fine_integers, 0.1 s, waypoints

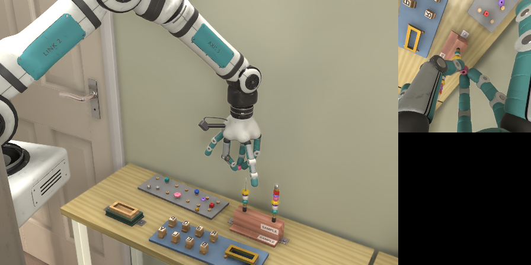R 497 -416 194, 0 1 -100, 79 -62 0, 11, tips 0 -14 146, 98 -32 140, 8 10 147, -8 11 147, -98 -32 141. Base. Camera -585 -613 832, 86 25 -44, 28 -96 0
49733,-41588,19406,-28189,-13762,-39,1055,0,-1398,14631,9781,-3177,14012,761,1010,14658,-797,1052,14669,-9782,-3196,14054,0,0,0

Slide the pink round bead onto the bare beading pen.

48258,-44304,19020,-28457,-13370,5,0,0,-1103,14475,9781,-3153,13990,470,703,14469,-517,765,14477,-9767,-3194,14065,15,-21,-1
